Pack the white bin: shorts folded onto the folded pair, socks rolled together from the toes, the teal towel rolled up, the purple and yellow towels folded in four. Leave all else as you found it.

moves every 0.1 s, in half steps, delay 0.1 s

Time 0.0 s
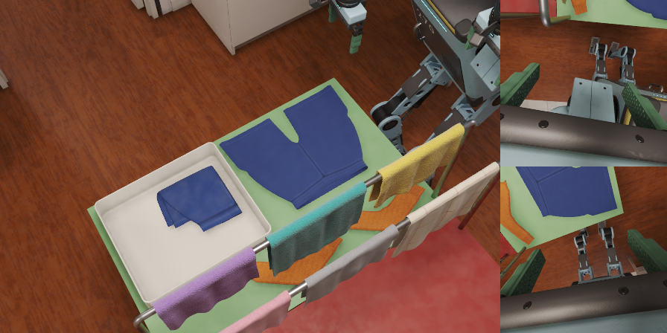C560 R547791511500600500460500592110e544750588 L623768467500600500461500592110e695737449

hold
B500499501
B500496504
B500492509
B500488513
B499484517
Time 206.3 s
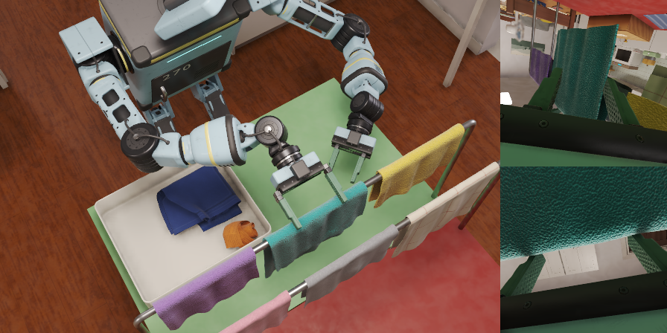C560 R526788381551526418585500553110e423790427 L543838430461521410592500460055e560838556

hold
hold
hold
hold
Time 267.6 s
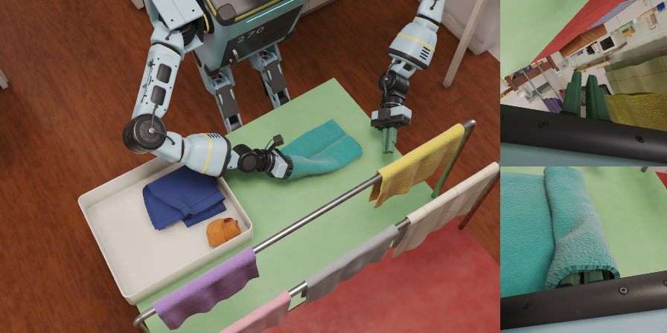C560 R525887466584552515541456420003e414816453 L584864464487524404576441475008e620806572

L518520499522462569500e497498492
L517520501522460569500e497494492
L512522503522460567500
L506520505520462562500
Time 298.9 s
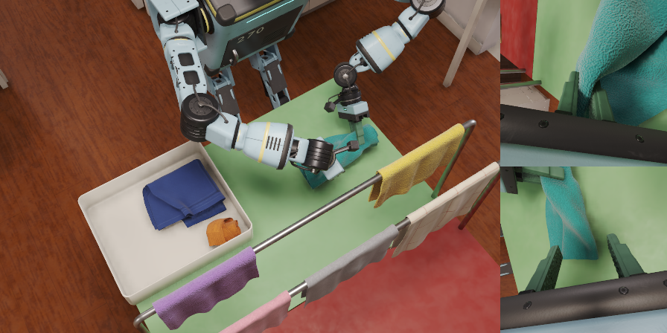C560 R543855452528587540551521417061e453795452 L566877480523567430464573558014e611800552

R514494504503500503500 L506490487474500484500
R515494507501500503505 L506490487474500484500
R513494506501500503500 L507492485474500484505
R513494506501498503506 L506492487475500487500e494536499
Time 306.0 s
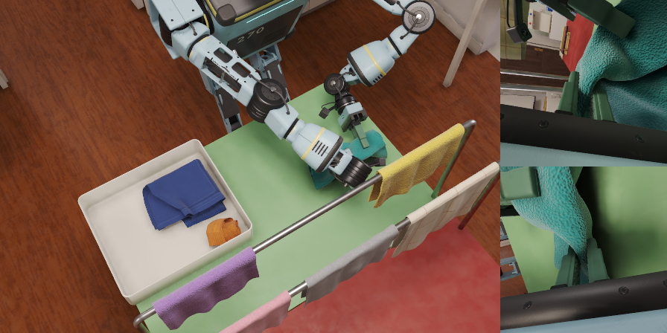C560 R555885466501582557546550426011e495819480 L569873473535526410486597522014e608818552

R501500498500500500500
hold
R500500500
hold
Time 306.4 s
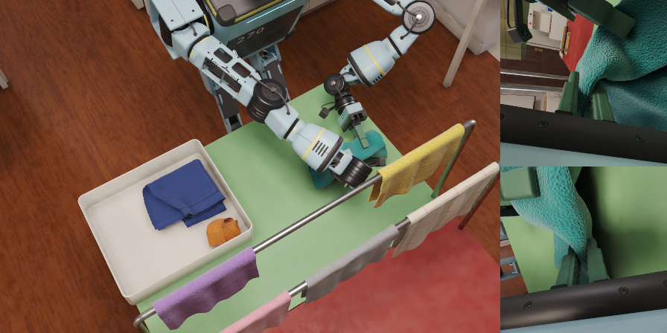C560 R555885466501582557545550426011e495819480 L569873473535526410487597522014e608818552

L499500502500500500540
L500500500500500500540
L500500500500500500540
L500500500500500500529
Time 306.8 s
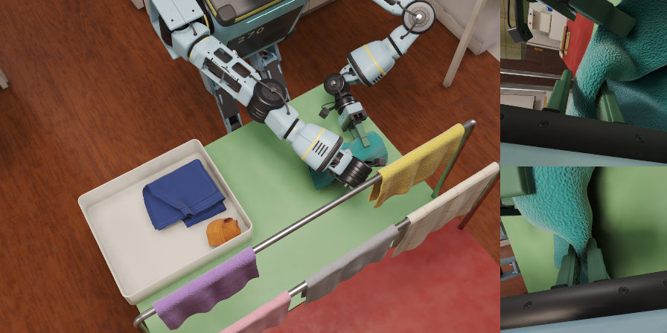C560 R554885466501582557545550426010e495819480 L569873473535526410486597522038e608818552

hold
hold
hold
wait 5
L495500511502500501500
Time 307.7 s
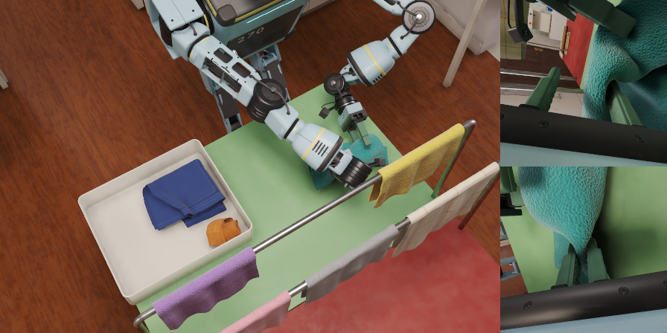C560 R555885466501582557545550426010e495819480 L569873473535526410486597522060e608818552

L489498524505500502505
L485496537508500506500
L486494546510500507507e512490517
R502498501e487494485 L490490551512500508500e516482523
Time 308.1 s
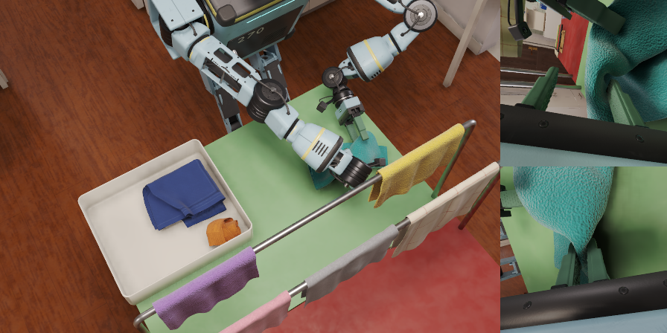C560 R555885466501582557545550426010e495819480 L567873480534531411484595527069e609818553

R501498503498500499500e474488466 L500486548516500509500e523476528
R497496497494500499500e466480458 L511488538518502513500e527464536
R495492498489498500500e458472453 L521490527519504515500
R490486502486498498500e452466446 L528490526521504516500
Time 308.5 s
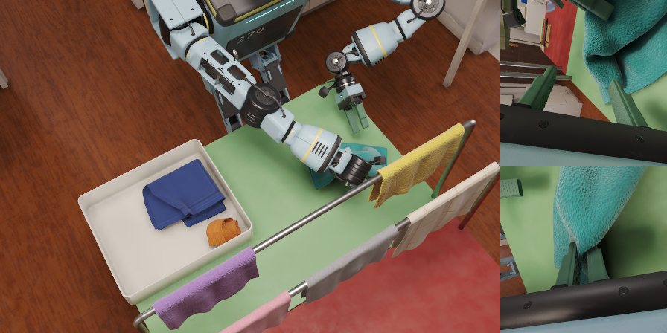C560 R555884466501584554546547425010e491816475 L568870489530544416476589538070e614812560

R489478504486498498500 L532486527523504517500
R488472503486498498500 L535484529523504517500
R487472505486498498500 L537484530523504517500e526460578
R487468505486496498500 L536482527521504516500e521468580
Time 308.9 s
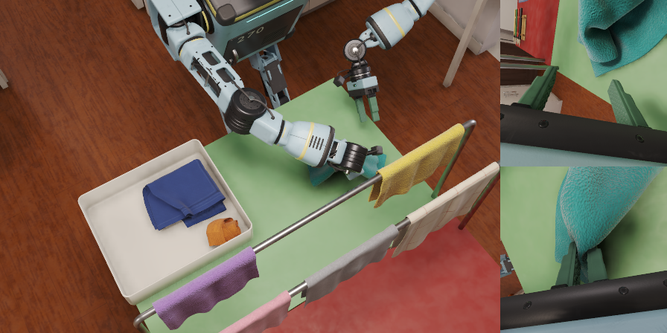C560 R552879467502590544548538421010e481809465 L575867495521562424467578554070e621801573

R484468506485496500500 L531482525520504518500e515466570
R488470503485498500500 L524482520520506520500e509462559
R486478502484498502500 L519486515519506522500e503476547
R487476501482498501500 L517484512516506523500e501480542
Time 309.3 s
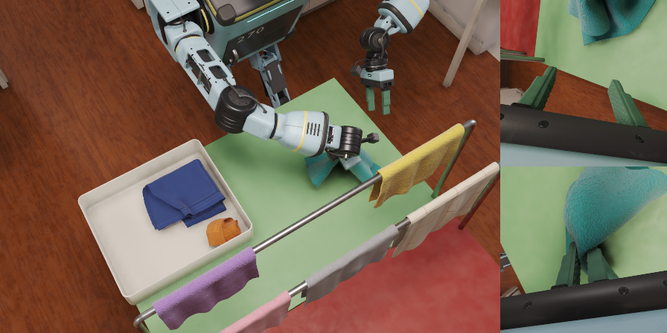C560 R550873468502594533550528418010e475800460 L581863501508574434459563566070e624794588

R487476501482498501500 L515484511516506523500e500484535
R486474502482498501497 L514484508516504523500e500486529
R484474502482498501500 L515484507516504523500e500492524
R483474503482498501500 L514484508516506523500
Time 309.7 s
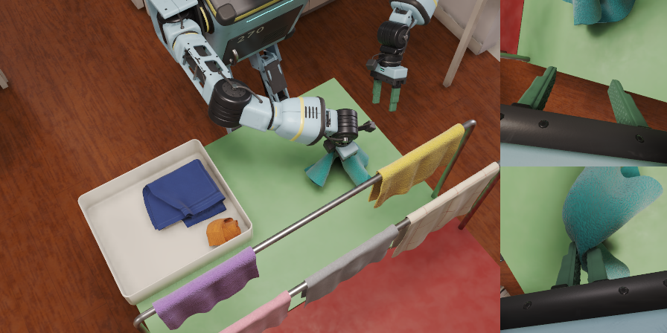C560 R547867469501598520551517416010e472791459 L584859503492582443452547574070e624790597

R484470502482500501500 L513480506516506523500
R481472503482500501500 L511480505516506523500
R481470503482498501500 L510480502514506522500
R486476502484498502500 L508484501511504518500
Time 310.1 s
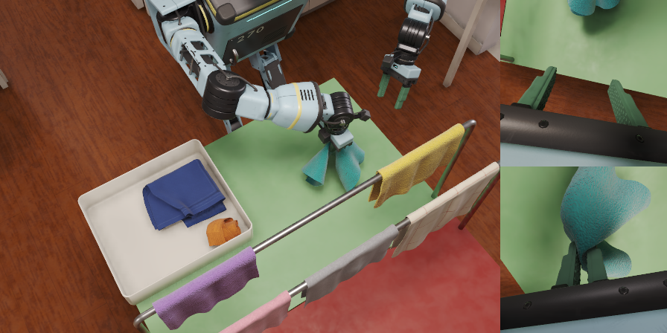C560 R543861469501600506552505415010e469782459 L587855504475585453449529581070e624788599

R490484502488498501500 L505488502509504513500
R495490502 L502494501506502507500
hold
hold
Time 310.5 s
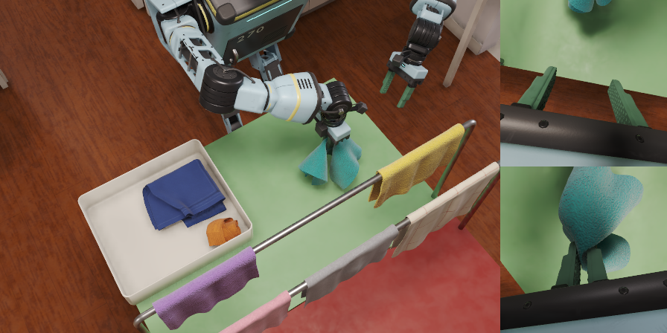C560 R541858470500600500553500415010e468777460 L588853504467585458449521583070e624788599

hold
hold
hold
hold
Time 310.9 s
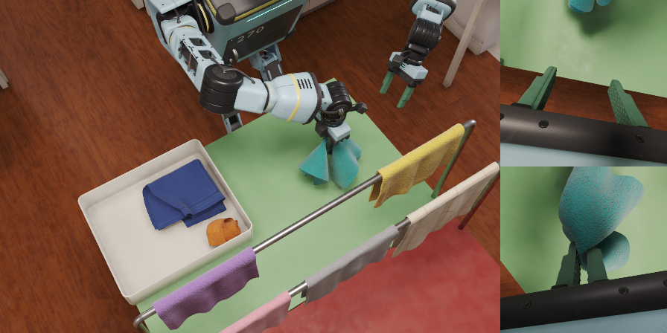C560 R541858470500600500553500415010e468777460 L587853504467585458449521583070e624788599

hold
hold
hold
hold
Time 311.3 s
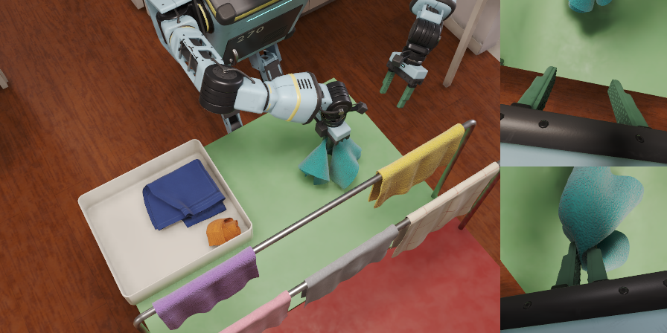C560 R541858470500600500553500415010e468777460 L587853504467585458449521583070e624788599

hold
hold
hold
hold
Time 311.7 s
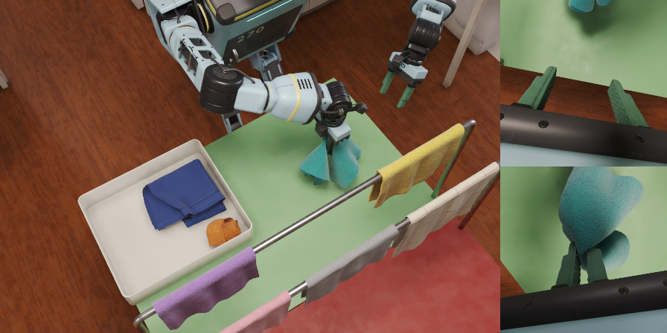C560 R541858470500600500553500415010e468777460 L587853504467585458449521583070e624788599

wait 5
R500496509e502486505
R499494522e502486505
R497490536e504486506
R497488545
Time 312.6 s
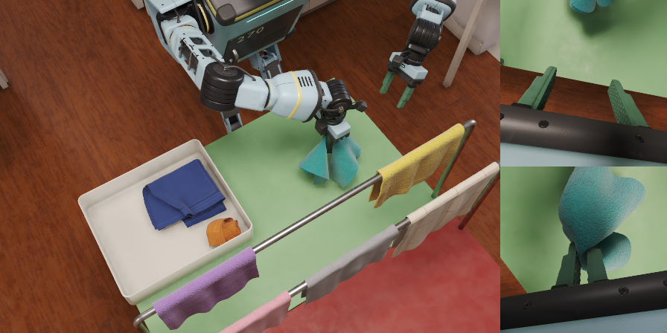C560 R541857472500600500553500415010e468775460 L587853504467585459449521583070e624788599

R498490548498502499500
R498492549
R498494549500500500500
R498496549e517488512
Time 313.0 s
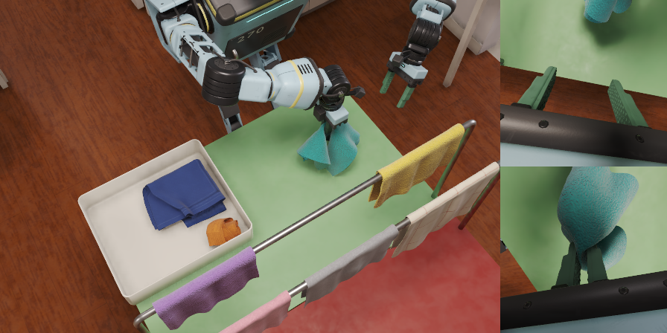C560 R540855482500600499552499415010e470772462 L587853504467585458449521583070e624788599

R500502548500500504500e524492515
R501510547500500509500e534502517
R500526539501500512500e537510519
R500534529502500514500
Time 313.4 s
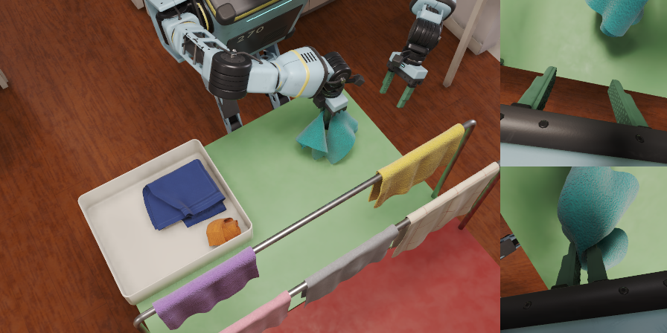C560 R540855493497600500552502415010e475771466 L587853504467585459449521583070e624788599

R495536511503498517500
R487536494505498518500 L500500500
R479532478505498518500
R475524467506498516500
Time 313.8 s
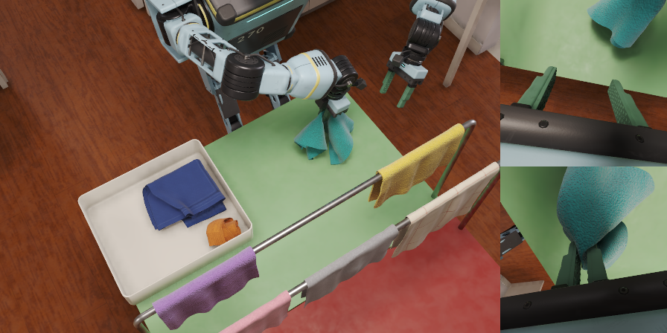C560 R539863496484599503552510415010e481776468 L588853504467585458449521583070e624788599

R473520462505500513500
R472518461503500512500
R474516460503498512500e491512491
R476516461504498511500e493510492
